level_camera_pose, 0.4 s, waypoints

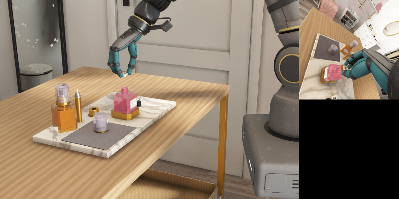R -74 338 1178, -1 100 0, -90 -1 -43, 12, tips 13 26 104, 20 50 106, 5 49 105. Camera 1298, -1 33 94, 100 2 0
R481585545499600500410499457012t500500500i500500500m500500500

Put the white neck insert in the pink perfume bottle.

R482584544500600500410499455000t500504499i500497499m500498499
